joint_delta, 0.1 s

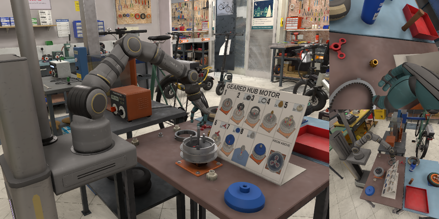R joints -21 47 -25 81 9 47 53, 565 25 85, -22 32 -92, 55 -74 -39, 20, tips 13 23 104, 18 55 106, 3 56 106. Torso joints 567. Base. Camera -260 -860 520, 57 77 -29, 80 -60 -4

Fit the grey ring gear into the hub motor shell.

R505530501460507526519501t500500500i500500500m500500500 B500500500
